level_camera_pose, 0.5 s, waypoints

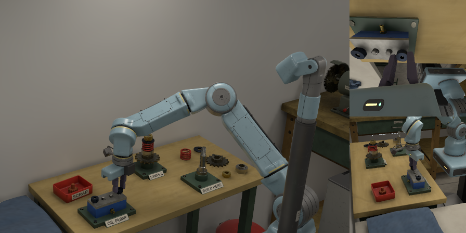R -120 942 1572, -1 100 0, 63 1 78, 23. Base. Camera 1029, 2 40 92, 100 -6 0
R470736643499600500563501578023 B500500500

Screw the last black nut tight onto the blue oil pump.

R471736641499600500599501512000
